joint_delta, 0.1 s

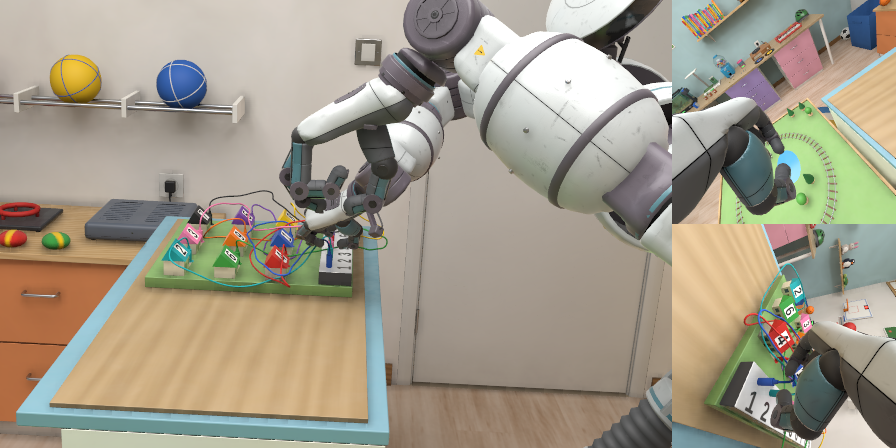R joints 120 60 -111 134 32 -104 67, 589 -340 113, -6 -64 -77, 100 -9 0, 13, tips 24 35 133, 26 82 135, 9 54 93. L joints -3 84 65 128 86 -87 33, 524 456 407, 0 0 -100, -100 0 0, 7, tips 24 -38 133, 26 -78 135, 8 -54 93. Torso joints 411. Base. Camera 446 1441 688, 7 -96 -28, -99 -9 5

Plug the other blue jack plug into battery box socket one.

R530500510510532487489497t500502499i500498499m500500500 L501500501500501499500501t500500500i500500500m500500500 T499 B500500500
